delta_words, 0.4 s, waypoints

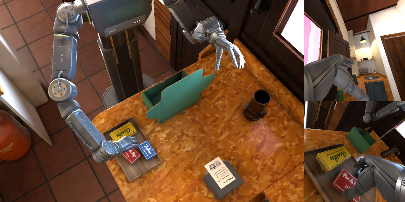R -176 1250 422, 0 100 0, 69 0 72, 66, tips 13 0 105, 18 79 105, 3 79 105, -10 79 102, -24 80 90. L 234 911 611, 0 44 -90, -57 73 36, 81, tips 13 10 103, 18 -89 104, 3 -90 105, -11 -90 102, -24 -88 86. Base. Camera 1307, -4 89 46, 100 5 0

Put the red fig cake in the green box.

R right 1 down 36 near 5 cw 1 open 1t500500500i500500500m500500500r500500500l500500500 L right 0
